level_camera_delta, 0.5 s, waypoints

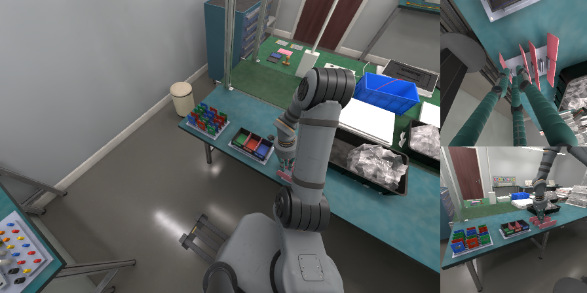R 329 740 351, 30 95 -13, 20 7 98, 19. Base. Camera 1584, 0 84 54, 100 0 0

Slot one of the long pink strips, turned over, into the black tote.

R540509442502547485500 B500500500
